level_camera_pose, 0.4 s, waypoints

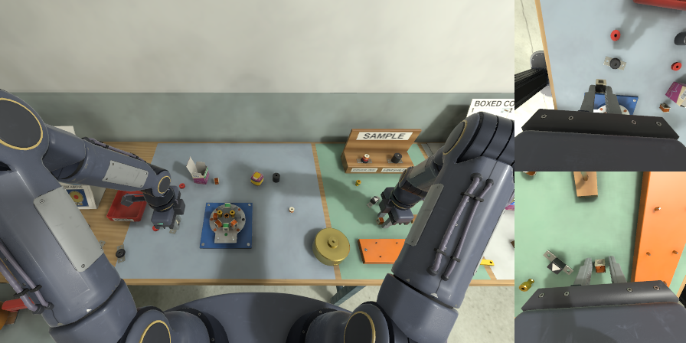R 433 769 388, 0 100 0, 2 0 -100, 31. L -248 690 339, 0 100 0, 0 0 100, 18. Base. Head 0 52. Camera 1591, 0 79 61, 100 0 0
R608692347500600500502500400031 L438672335500600500500500600018 B500500500 E500500

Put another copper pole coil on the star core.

R608692347500600500503500400010 L438672335500600500500500600010
